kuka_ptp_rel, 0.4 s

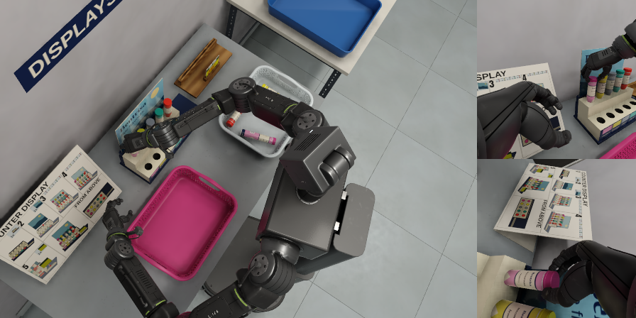R joints 52 30 -71 88 21 -54 11, 617 -107 215, 37 -35 -86, 70 71 2, 24, tips 13 18 105, 20 55 105, 4 56 106, -9 36 47, -18 35 43. L joints 38 46 -55 88 100 -31 -5, 545 117 233, -11 -66 -75, -92 36 -18, 34, tips 12 -16 104, 20 -63 105, 5 -63 106, -8 -34 55, -18 -33 50. Torso joints 909. Base. Camera 262 392 1641, -1 -38 -93, -94 -31 14

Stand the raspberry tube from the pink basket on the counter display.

R: PTP_REL {A1 0.24, A2 0.21, A3 0.08, A4 0.63, A5 0.38, A6 -0.63, A7 -0.12}
R: GRIP(26.3)
R: SET_thumb({thumb_x -2.3, thumb_y -23.5, thumb_z 7.0})
R: SET_index({index_x 2.0, index_y 11.7, index_z 3.0})
R: SET_middle({middle_x -0.1, middle_y 13.1, middle_z 5.0})
L: GRIP(33.8)
